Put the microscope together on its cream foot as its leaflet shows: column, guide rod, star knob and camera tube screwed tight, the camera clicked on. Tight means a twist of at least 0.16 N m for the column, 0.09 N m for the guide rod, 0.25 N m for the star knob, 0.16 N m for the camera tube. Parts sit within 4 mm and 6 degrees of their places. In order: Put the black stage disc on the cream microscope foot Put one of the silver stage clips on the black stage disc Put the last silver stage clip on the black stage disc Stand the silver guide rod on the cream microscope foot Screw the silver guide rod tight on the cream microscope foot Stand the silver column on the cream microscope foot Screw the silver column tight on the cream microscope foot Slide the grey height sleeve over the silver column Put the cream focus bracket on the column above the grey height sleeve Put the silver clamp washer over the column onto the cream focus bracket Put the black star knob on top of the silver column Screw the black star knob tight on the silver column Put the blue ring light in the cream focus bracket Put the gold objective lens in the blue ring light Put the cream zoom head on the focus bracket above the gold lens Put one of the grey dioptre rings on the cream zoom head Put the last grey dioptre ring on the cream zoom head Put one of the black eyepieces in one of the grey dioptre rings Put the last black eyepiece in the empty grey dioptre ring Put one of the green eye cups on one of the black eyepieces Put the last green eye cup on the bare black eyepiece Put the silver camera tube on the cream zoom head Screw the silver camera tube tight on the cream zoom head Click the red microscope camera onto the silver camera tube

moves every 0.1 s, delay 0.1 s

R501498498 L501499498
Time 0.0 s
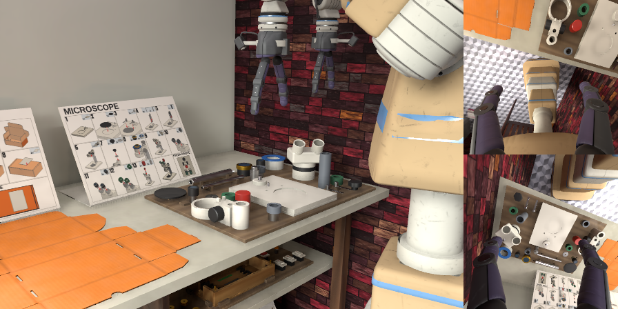C514 R564529575500600500453500412126t500426646i500574647e617440561 L521531491500600500547500588126t500575646i500426647e520454436

L498497493
L493493485e495491487
L487488474e493482475
L482484465e494476465
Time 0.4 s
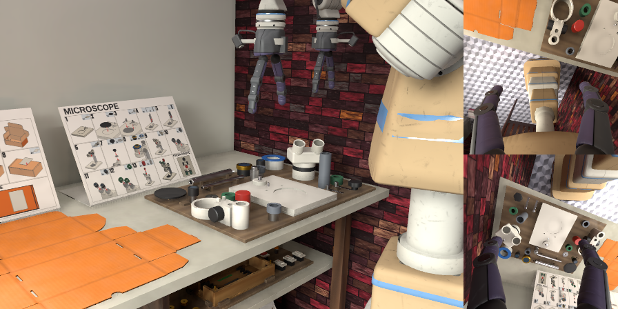C514 R564529575500600500453500412126t500426646i500574647e617440561 L519530488500600500547500588126t500575646i500426647e519453433

R500499498 L480483460e493478462
L479482459
L479482460
L479482460
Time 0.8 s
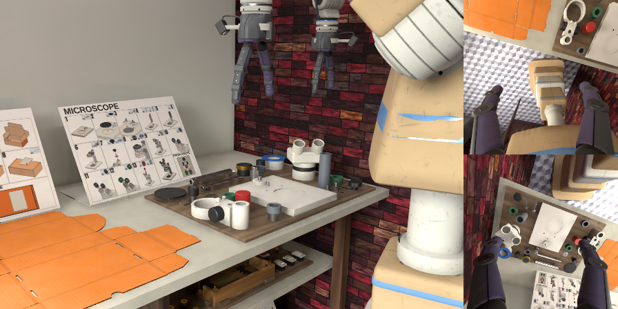C514 R564529575500600500453500412126t500426646i500574647e617440561 L511523472500600501547499588126t500575646i500426647e515444417

L480482460
L480482460
L479482459e506489467
L479482459e511488470
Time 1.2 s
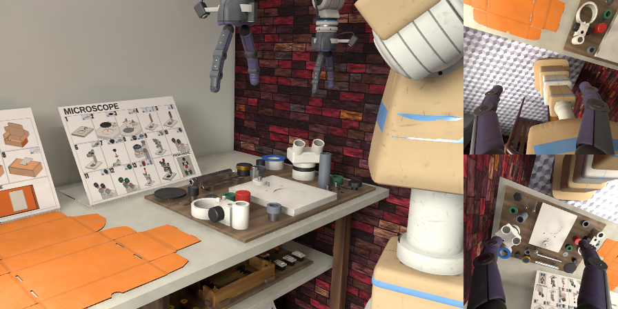C514 R564529575500600500453500412126t500426646i500574647e617441561 L502516456500600501547499588126t500575646i500426647e513440402

R501498499 L479481459e511490471
L479481459
L479482460
L479482460
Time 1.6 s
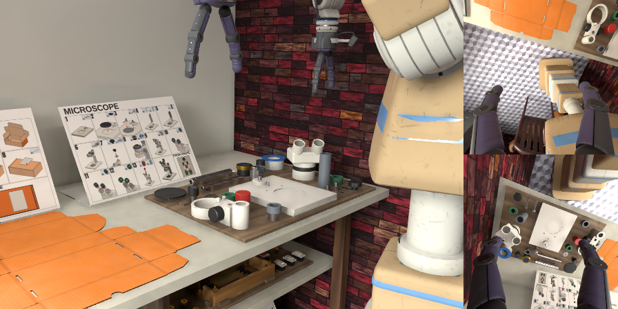C514 R564529575500600500453500412126t500426646i500574647e617441561 L493509440500600501547499588126t500575646i500426647e517436389

L482485466
L486488473
L492493484
hold
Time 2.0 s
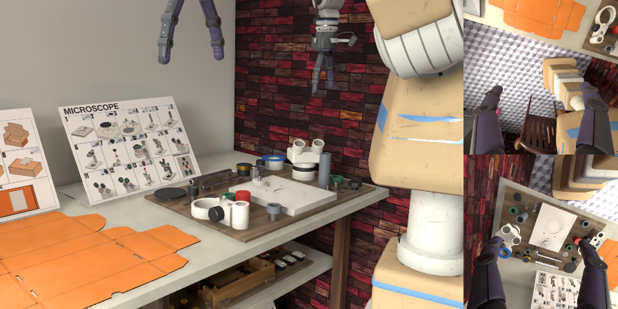C514 R564529575500600500453500412126t500426646i500574647e617441561 L486504427501600501547499588126t500575646i500426647e520435382

hold
hold
L501499499
hold
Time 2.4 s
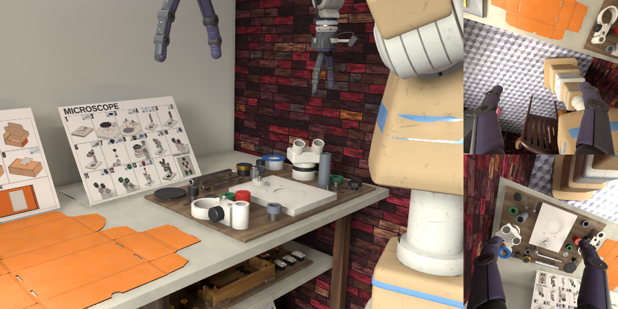C514 R564529575500600500453500412126t500426646i500574647e617441561 L486503427500600500547500588126t500575646i500426647e521435382

B502501500
B507504500
B515509500
B522514501
B529517501
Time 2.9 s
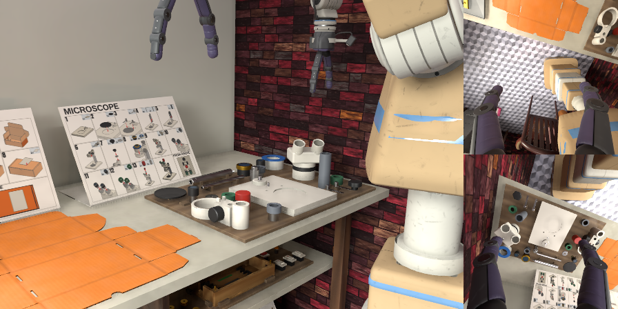C514 R561529575500600500453500412126t500426646i500574647e614441561 L483503427500600500547500588126t500575646i500426647e517435382

L500499498 B535521501
B540524501
B544526501
B547528501
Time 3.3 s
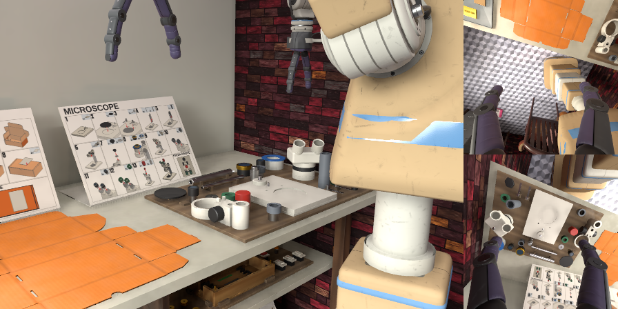C514 R544529574500600500454500411126t500426646i500574647e598441560 L467503425500600500547500588126t500575646i500426647e502435381

B546528502
B547528502
B544526501
B540524501
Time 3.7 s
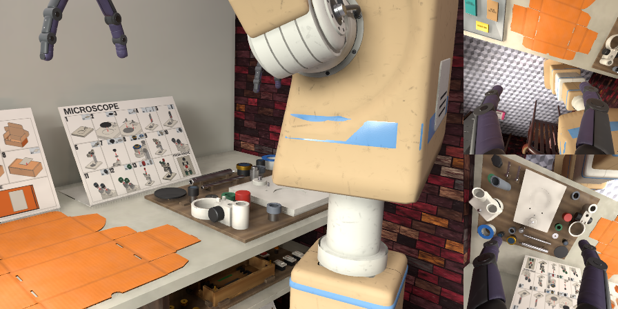C514 R522529572500600500454500411126t500426646i500574647e575441559 L445503423500600500546500589126t500575646i500426647e480435379

B536522501
B532519501
B525515501
B517510501
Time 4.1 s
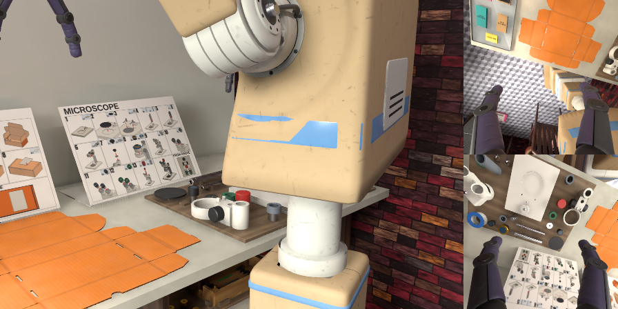C514 R504529571500600500454500411126t500426646i500574647e558441558 L427503422500600500546500589126t500575646i500426647e463434377

B509506500
hold
hold
hold
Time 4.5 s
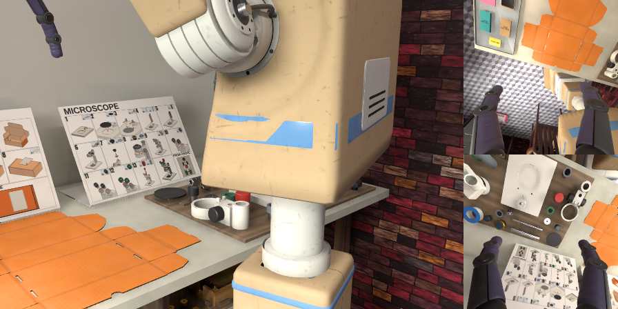C514 R498529570500600500454500411126t500426646i500574647e553441558 L422503421500600500546500589126t500575646i500426647e458434377

hold
hold
hold
hold
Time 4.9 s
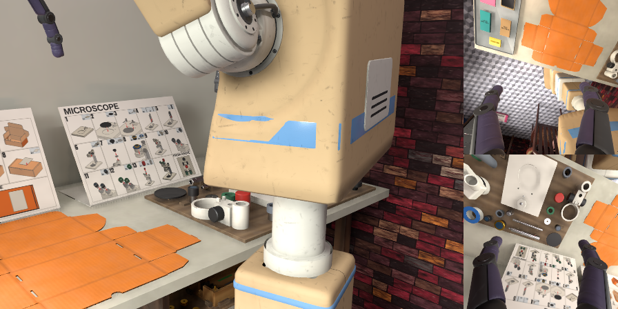C514 R498529571500600500454500411126t500426646i500574647e552441558 L422503422500600500546500589126t500575646i500426647e457435377

hold
hold
R503500500499501500500
R507501500496503500500
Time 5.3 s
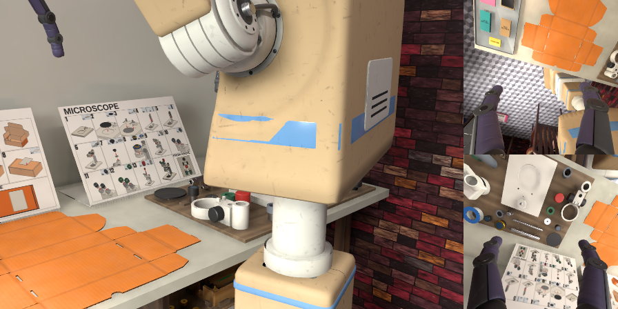C514 R499529571500600500454500411126t500426646i500574647e552441558 L422503422500600500546500589126t500575646i500426647e457434377

R512503501493506501500
R516504501491508501500
R519506500488509502500e518510512
R522509498485511502500e522514513
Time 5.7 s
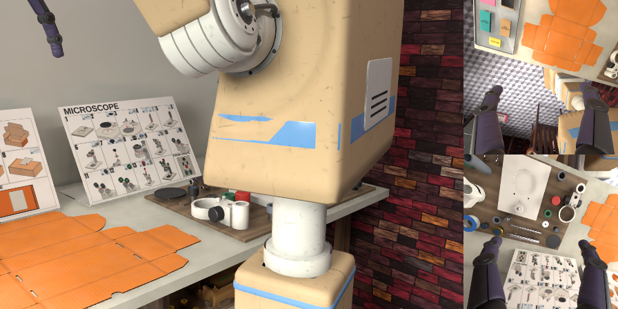C514 R502531571499600491448492415126t500426646i500574647e557443561 L422503422500600500546500589126t500575646i500426647e457435377

R524511497482512503500e526519516
R525512495479513503500e529525518
R524513493477515504500e532529518
R521515492476516506500e534535517
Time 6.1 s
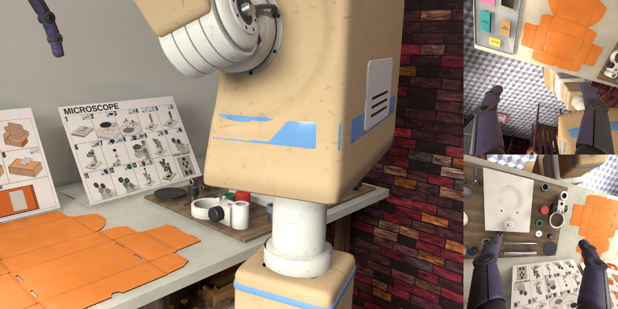C514 R512535570492594467435470430126t500426646i500574647e568451567 L422503422500600500546500589126t500575646i500426647e457435377

R518518491475517507500e535542516
R513520490474516508500e532548514
R506523489473516509500
R498526487473515509500
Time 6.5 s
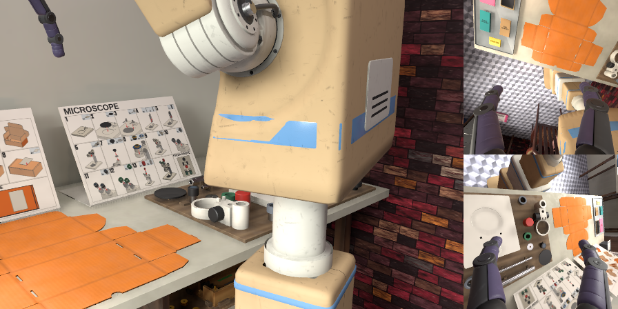C514 R518542566473576441427444462126t500426646i500574647e583468574 L422503422500600500546500589126t500575646i500426647e457435377

R490529481473513508500
R481532472472509507500
R471530462472503506500e484573507
R464526454474498505500e471570505
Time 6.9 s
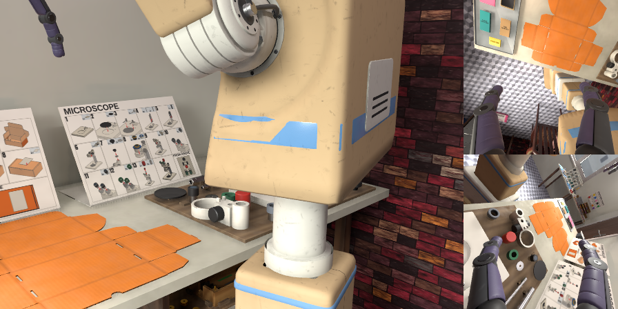C514 R514554559453544423431428501126t500426646i500574647e589493578 L422503422500600500546500589126t500575646i500426647e457435377

R457517451480492505500e456558503
R458508455487489506500e451540502
R461497465496488508500e450521504
R466489478504488509500e454503503
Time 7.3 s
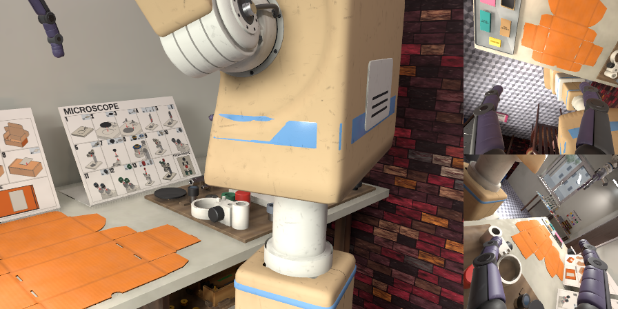C514 R498561540459515410435426517126t500426646i500574647e573518579 L422503422500600500546500589126t500575646i500426647e457435377

R470487489510489510500e456491504
R470490493514489509500e455483504
R471499493518489505500e453481501
R470509491522488500500e446479496
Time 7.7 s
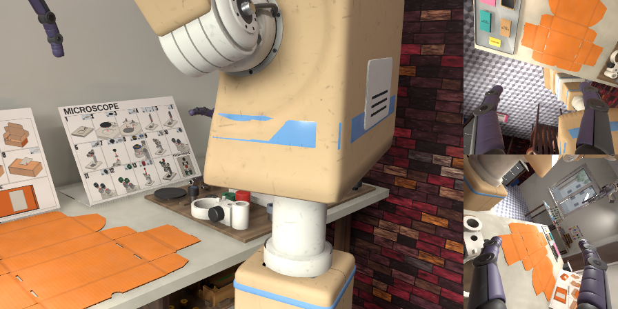C514 R485558534472520406444417499126t500426646i500574647e555516581 L422503422500600500546500589126t500575646i500426647e457434377

R470519492526488497500e442475491
R473525498530488494500e440470485
R475525509534489494500e443466480
R478519521536491495500e451464478
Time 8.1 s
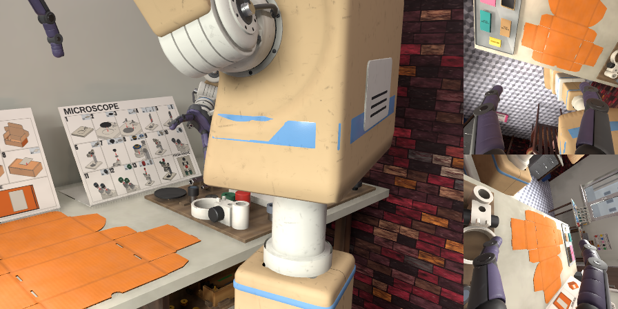C514 R473566532489551415445425463126t500426646i500574647e533506577 L422503422500600500546500589126t500575646i500426647e458434377

R479511531537492496500e455461475
R480501537536494497500
R480491542535495499500
R482484542531496500500
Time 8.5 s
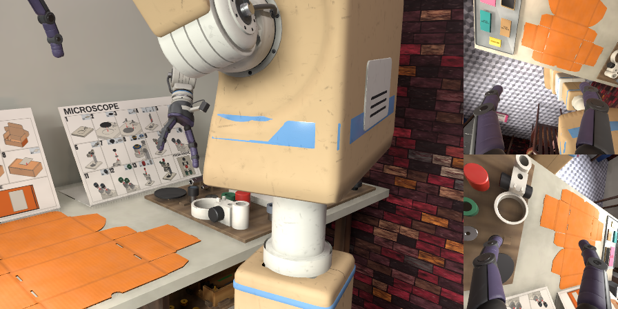C514 R464572545501586448448456426126t500426646i500574647e515491568 L422503422500600500546500589126t500575646i500426647e458434377

R484479541528497501500
R487478534524498501500e486475479
R490478529520499501500
R493482520515499501500
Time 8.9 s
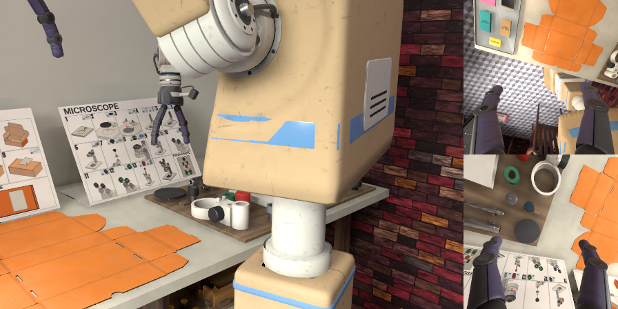C514 R457565562501599485453487413126t500426646i500574647e508480559 L422503421500600500546500589126t500575646i500426647e458434377

R496487513510500501500
R499494506
hold
hold
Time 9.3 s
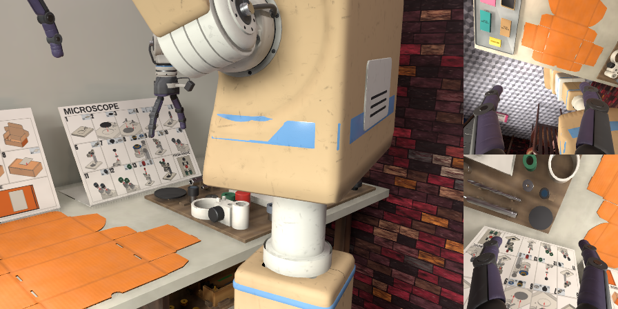C514 R454560569500600500453500412126t500426646i500574647e506476555 L422503421500600500546500589126t500575646i500426647e458434377

R502499498
hold
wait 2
R503498498
hold
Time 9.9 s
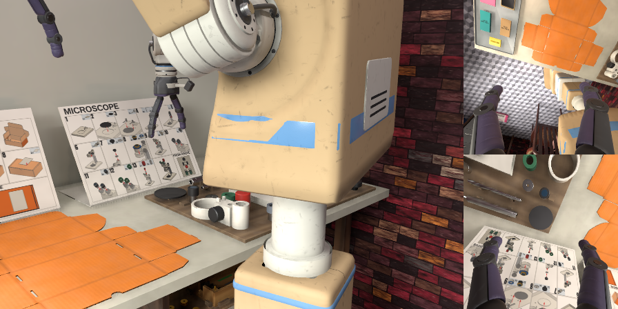C514 R454560569500600500453500412126t500426646i500574647e506476555 L422503421500600500546500589126t500575646i500426647e458434377

hold
R502498499
hold
R502500499t500505500i500494500
R502507499t500509502i500494502
R502517499t500515504i500478505
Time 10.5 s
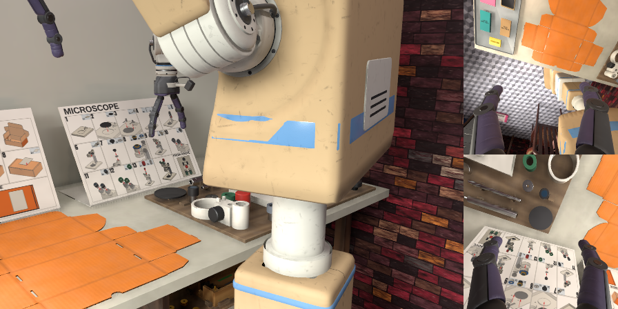C514 R454560569500600500453500412126t500427646i500572647e507475556 L422503421500600500546500589126t500575646i500426647e458434377

R502529499t500503499i500497499
R502539500
R502545500501499501500t500497498i500505497
R502547500t500501500i500500499
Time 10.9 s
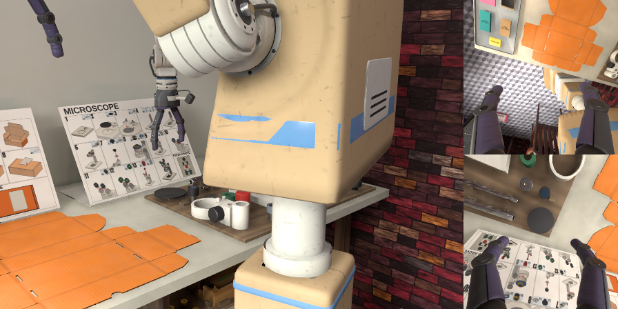C514 R454571569501600499453500412111t500435647i500562648e505482557 L422503421500600500546500589126t500575646i500426647e458434377

R501544499t500515502i500476502e493539497
R501540499t500502500i500499500
R502532499t500497499
R502521499i500511498
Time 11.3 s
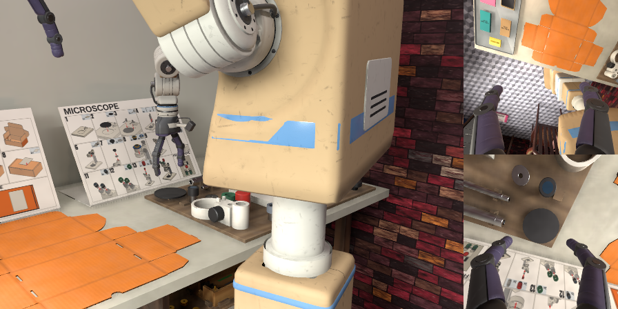C514 R454590569500600500454500411092t500443648i500552649e503496556 L422503421500600500546500589126t500575646i500426647e458434377

R502510500
hold
hold
hold
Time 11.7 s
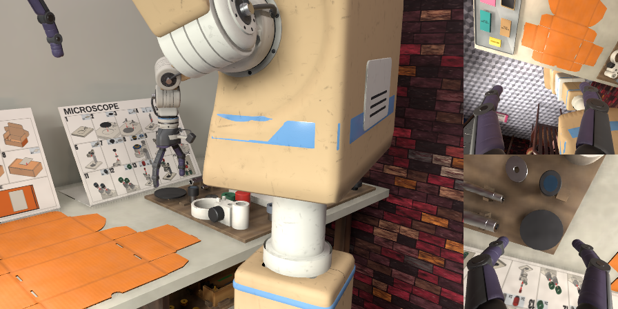C514 R454596569500600500454500411110t500436646i500563647e503501555 L422503421500600500546500589126t500575646i500426647e458434377

R502505498500501500500
R503512497
R503517497
R502518498
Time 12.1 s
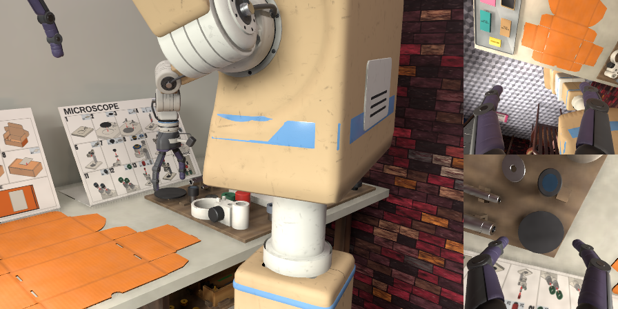C514 R455600569500600500453500412110t500436646i500563647e502503555 L422503421500600500546500589126t500575646i500426647e458434377

R502517498
R502514498
R502507499
hold
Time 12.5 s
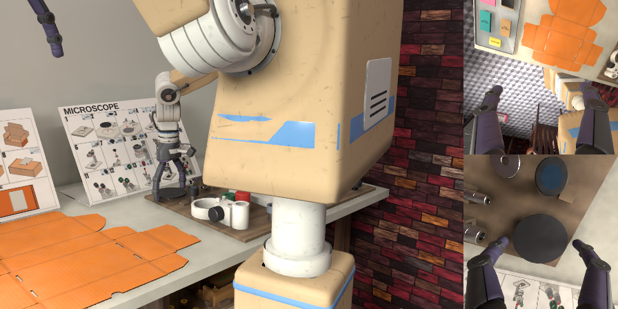C514 R455607568500600500453500412110t500436646i500563647e501509552 L422503421500600500546500589126t500575646i500426647e458434377

hold
R502498499
Rt500506500i500495500
hold
Ri500495500
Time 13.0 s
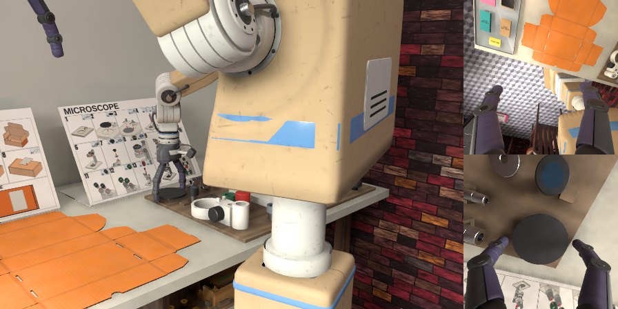C514 R455607568500600500453500412107t500438646i500562647e501509551 L422503421500600500546500589126t500575646i500426647e458434377

Ri500495500
Rt500501500i500495500
Rt500502500i500495500
Rt500503500i500495500
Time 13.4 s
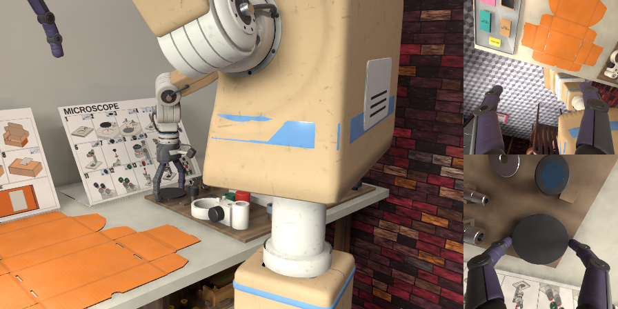C514 R455607568500600500453500412094t500443646i500554647e501509551 L422503421500600500546500589126t500575646i500426647e458434377

Rt500503500i500495500
Rt500499500i500499500
Rt500504500i500492500
R502496499t500509500i500486500
R502488499t500512501i500482500
R502478499
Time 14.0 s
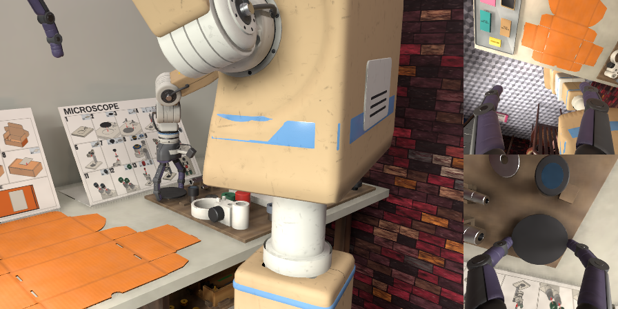C514 R455606568500600500453500412089t500445646i500551646e501509551 L422503421500600500546500589126t500575646i500426647e458434377

R502468499t500514500i500481499
R503462499
R502464499
R502473499
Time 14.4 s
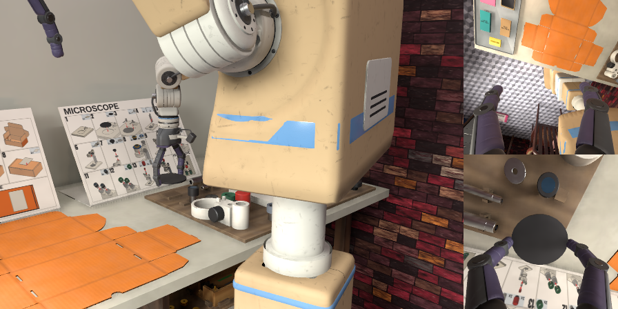C514 R455594568499600501453500412088t500446646i500551646e503501556 L422503421500600500546500589126t500575646i500426647e458434377

R502486499
hold
hold
hold
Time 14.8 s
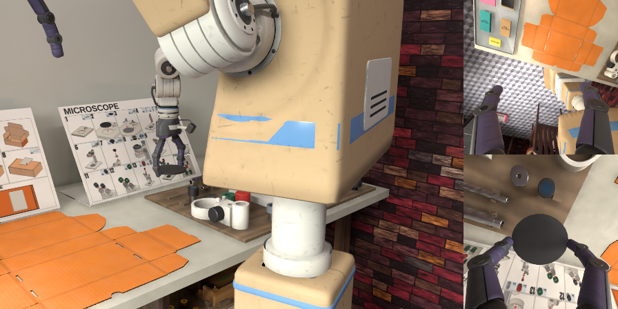C514 R455589568500600500453500412088t500446646i500551646e504496557 L422503421500600500546500589126t500575646i500426647e458434377

B500500499
B496499490
B488497474
B480494457
B473493443
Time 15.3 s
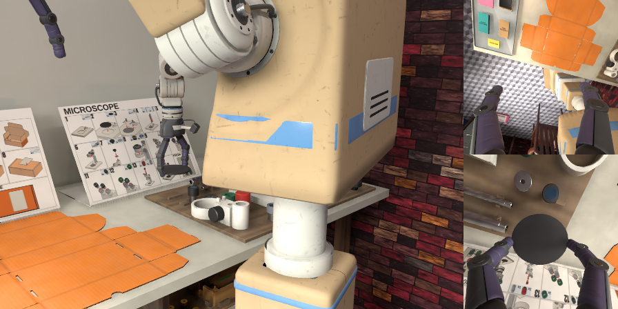C514 R460589570500600500450500413088t500446646i500551646e510496558 L422504424501600500549500587126t500575646i500426647e457434379

B469492433
B468492432
B470493436
B475494447
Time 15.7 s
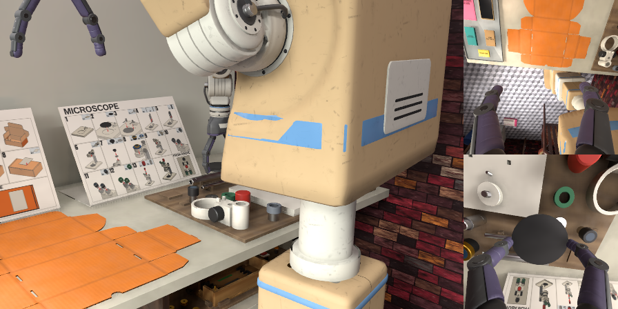C514 R495589578500600500436500423088t500446646i500551646e541496557 L434503441500600500563500577126t500575646i500426647e459434390

B483495463
B491497481
hold
hold
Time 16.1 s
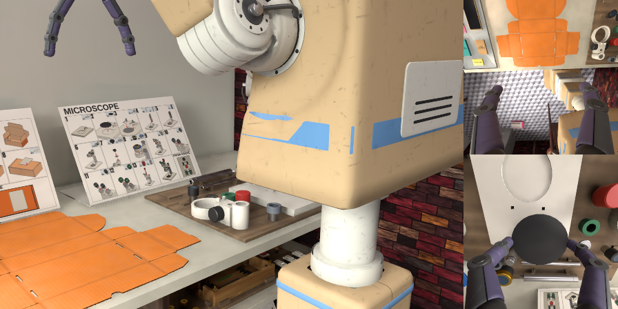C514 R518589580500600500428500431088t500446646i500551646e561496553 L441503450500600500572500570126t500575646i500426647e460435397

hold
hold
hold
hold
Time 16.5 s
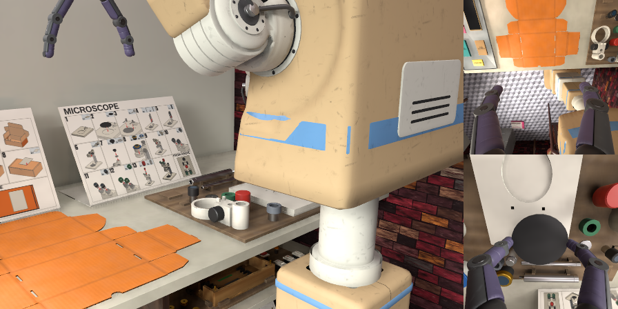C514 R518589579500600500428500431088t500446646i500551646e561496554 L441503450500600500572500570126t500575646i500426647e460434397

hold
R508500494499500499500
R516502489497500498500
R527504484496501496500
